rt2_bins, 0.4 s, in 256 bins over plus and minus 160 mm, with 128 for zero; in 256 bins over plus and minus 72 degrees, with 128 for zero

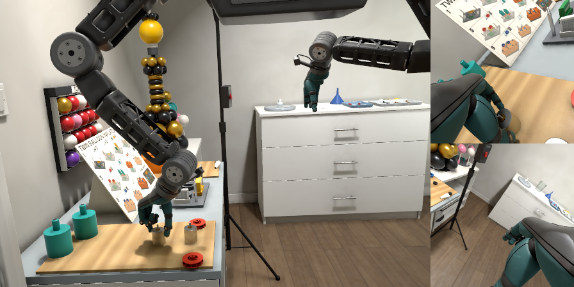R 370 -139 324, 0 0 -100, 100 -1 0, 96, tips 15 -12 123, 21 106 124, 4 106 125, -13 107 122. L 17 349 48, -1 1 -100, -48 -88 0, 26, tips 15 -18 125, 16 -75 126, 7 -43 74, -10 -40 66. Base. Camera -834 117 476, 97 7 -22, 6 -100 -6

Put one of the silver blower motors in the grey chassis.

0 128 128 128 128 128 128 0 128 128 128 128 128 128 128 128 128 128 128 128 128 128 126 128 128 128 245 128 122 128 128 133 128 128 128 128 128 128 128 128 128 128
